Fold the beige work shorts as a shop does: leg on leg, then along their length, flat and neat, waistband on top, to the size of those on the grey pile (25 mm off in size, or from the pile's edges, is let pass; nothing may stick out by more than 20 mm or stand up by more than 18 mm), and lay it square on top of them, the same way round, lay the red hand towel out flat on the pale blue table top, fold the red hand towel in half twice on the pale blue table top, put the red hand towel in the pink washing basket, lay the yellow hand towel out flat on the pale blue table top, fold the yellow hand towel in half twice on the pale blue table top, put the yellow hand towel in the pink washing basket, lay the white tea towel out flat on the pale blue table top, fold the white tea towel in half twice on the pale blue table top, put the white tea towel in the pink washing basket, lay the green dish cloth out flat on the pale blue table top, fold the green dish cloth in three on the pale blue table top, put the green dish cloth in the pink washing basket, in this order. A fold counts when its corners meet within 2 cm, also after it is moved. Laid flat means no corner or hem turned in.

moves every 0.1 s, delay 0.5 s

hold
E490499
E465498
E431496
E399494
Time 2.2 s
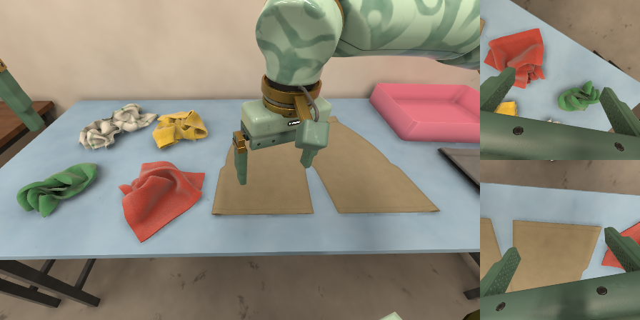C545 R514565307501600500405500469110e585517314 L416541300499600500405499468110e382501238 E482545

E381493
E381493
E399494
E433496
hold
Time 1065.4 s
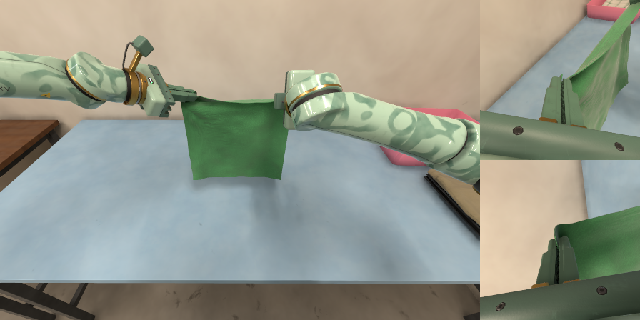C542 R528557373501538592500592462002e593550297 L471558373564541564549542424002e395510284 E500542

R499523487494500501500e504505497 L499523487500505501500
R499523477493500500500 L499523477500509501500
R499521473493500500500 L499521473499510502500
R500520471492500500500 L500519472499511502500
R500516472493501500500 L500516472500511502500
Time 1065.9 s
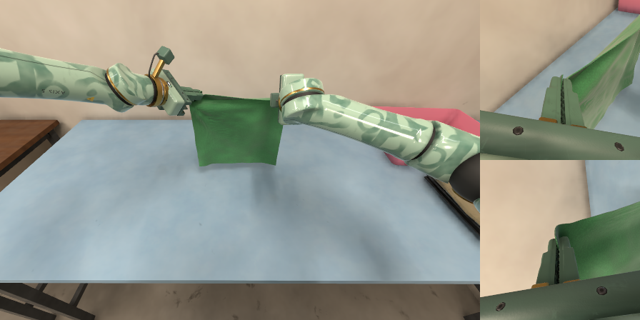C542 R528565387501538592500592462002e589554298 L471566387554542573557545432002e403515291 E500542

R499512476494501500500 L500512475500509501500
R499507481495500500500 L500508481500507501500
R501503490 L501504489
R501501497
hold
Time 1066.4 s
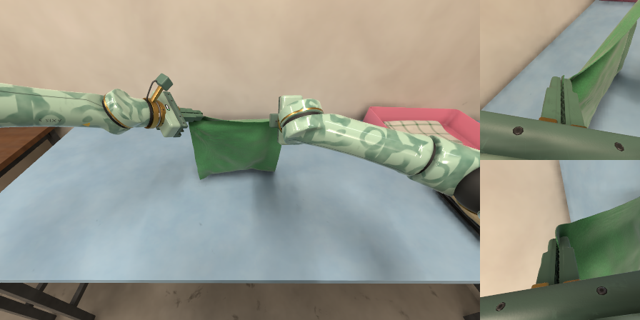C542 R528576374501550587499587450002e593557296 L471578374565543563544546423002e392525288 E500542

hold
hold
hold
hold
hold
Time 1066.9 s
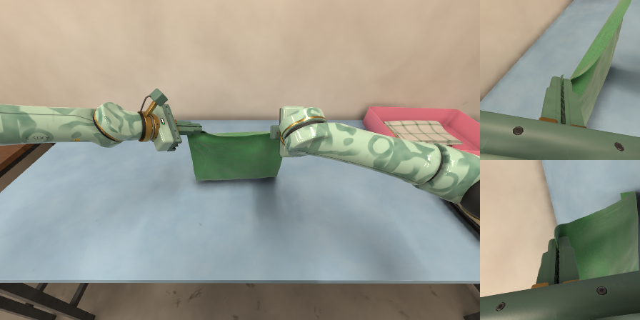C542 R528579368501554584499584446002e594558295 L471581368569544557537546420002e389528286 E500542

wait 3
R500503494499500500500 L499503494500502500500
R500508487497500500500 L499508488499504501500
R500514480495500500500e505502497 L499514481499506501500
R501517476494501500500 L499518476499508501500
R500519474493501500500 L499520474499509501500
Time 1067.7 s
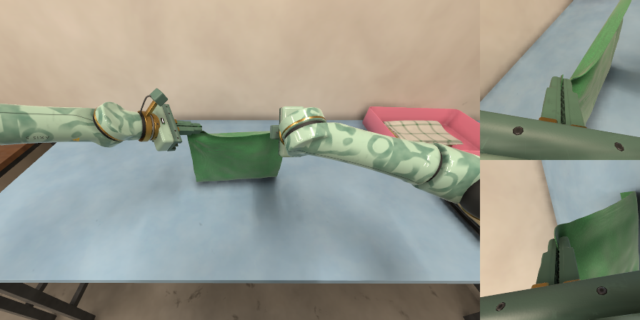C542 R528579368501554584499584446002e594558295 L471581368569544557537546420002e389528286 E500542

R500520473493500500500 L498521474498509501500
R500520473493500500500 L499521474498509501500
R501520474493500500500 L499521475499509501500
R500521475492500500500 L500522475499510502500
R500522476492500500500 L499522475499510502500e495511495
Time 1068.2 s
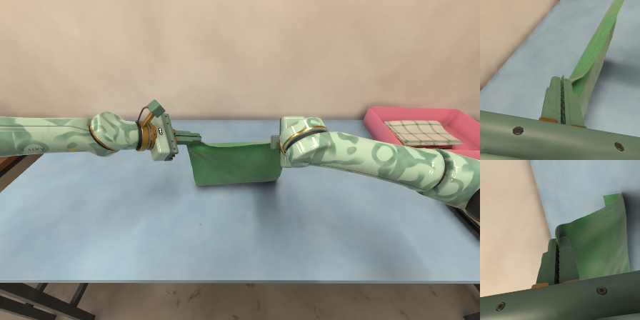C542 R528586359501560580499580440002e596560293 L471587359574546550528546416002e384535282 E500542

R500523476492500500500 L499523476499510503500e497510496
R500523475493500500500 L499523476499509503500e497511496
R500522476493500500500 L500523476499509503500e498510497
R500523476492500500500 L500524476499510503500e499510498
R500522476492500500500 L500523476499510503500e499510497
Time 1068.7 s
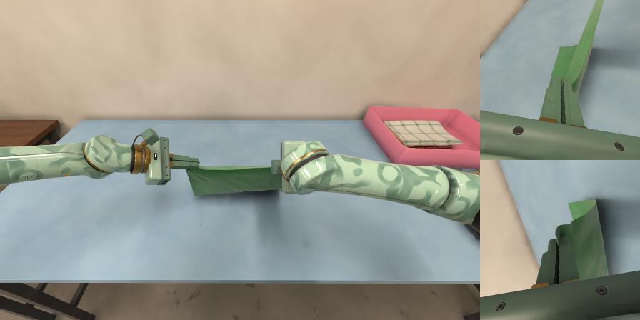C542 R528597345501570571499571430002e598565291 L471599346580548535513544411002e379543278 E500542

R500522475493500500500 L499522476499509503500e499509497
R500522475494500500500 L499522475499507503500e499509497
R500523475493501500500 L500523475499507503500e499507498
R499522476493500500500 L500523476500507503500e500507499
R499521477494500500500 L500521477500506502500e500506499
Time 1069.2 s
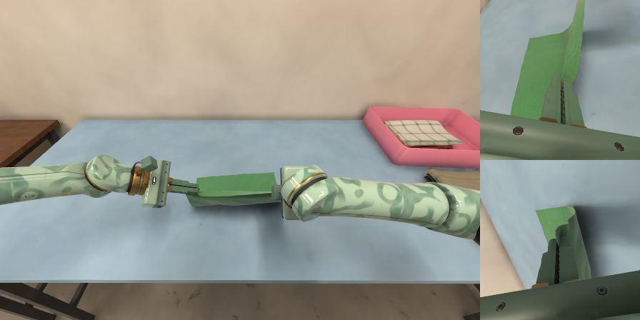C542 R528609333500579561499561421002e599570288 L470611333583552520495543410002e378549276 E500542

R500517481495500500500 L500517481499505502500e500505499
R500512486496500500500 L500512486499504502500e500503499
R500506492 L500506493e501502500
hold
L499500499
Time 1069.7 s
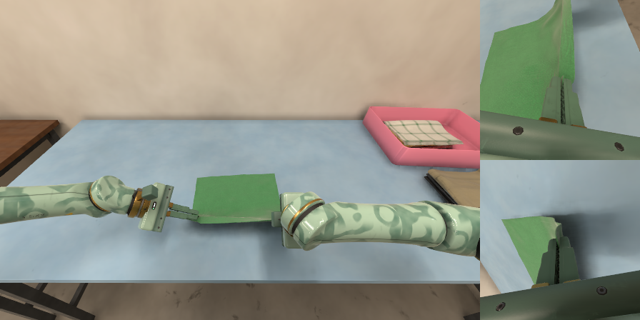C542 R527621320500586551499551414002e599575285 L470623320583556509481542411002e378553275 E500542

hold
hold
hold
hold
R501500500
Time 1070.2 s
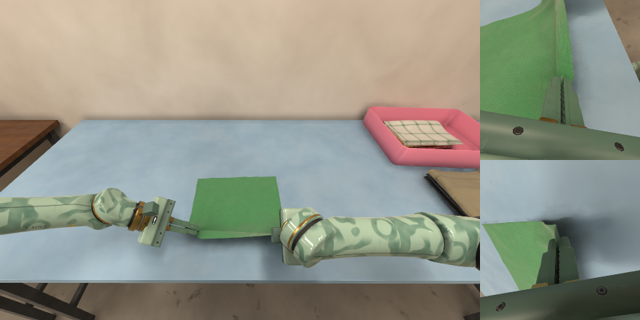C542 R527626315500588547499547412002e599577284 L470628315582557504476541412002e378555275 E500542

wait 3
R500504493 L500505493500501502500
R500509487499500499500 L501510487501502503500
R500511484 L501513483501503504500
R500511485 L501512484500502504500
R500507490 L500507490
L500502497500501501500
hold
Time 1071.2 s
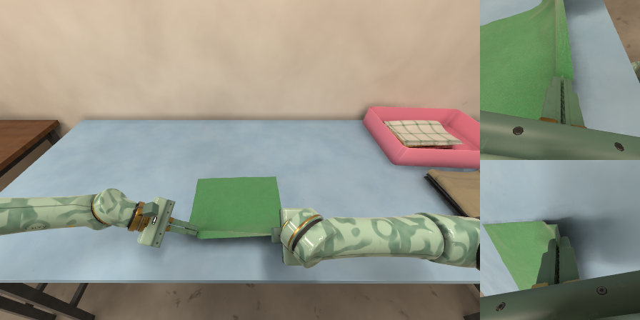C542 R527628313500588547499547412002e599578283 L470629313581558504475540412002e378555275 E500542

L500500500
hold
R500500499499500500510 L499500499500500500510
R500501498496500500500e500495504 L499499498
R500502497493500500522 L499499497499500501511
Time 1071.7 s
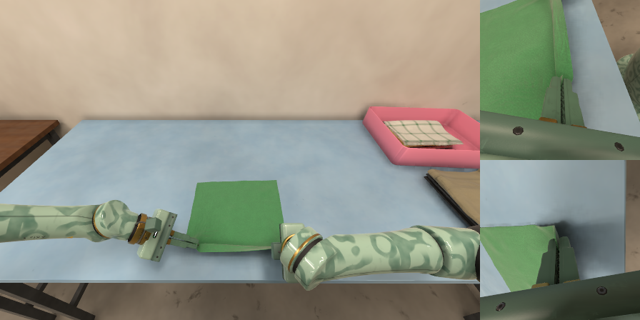C542 R527631308501588547499547412002e599581282 L470633308579562502471540413002e379555276 E500542

R500502496492500500500 L498498496499500502500
R500501496492500500512 L497498496500500502506
R500500495491500501500 L496498496499499502500
R500500494490500501512 L495497496499499502507
R500500494489500500500 L494497495499499502500
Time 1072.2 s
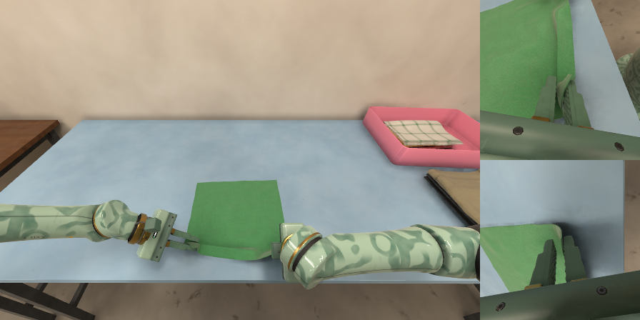C542 R527632308501590543499543410023e599579283 L470633308579562502471540413023e378554275 E500542

R500500494489500500512 L492497495499499502506
R500499493490500500500 L491496495498499502500
R501499493491500500500 L492497495
L496498498500500501500
L499499499500500501500
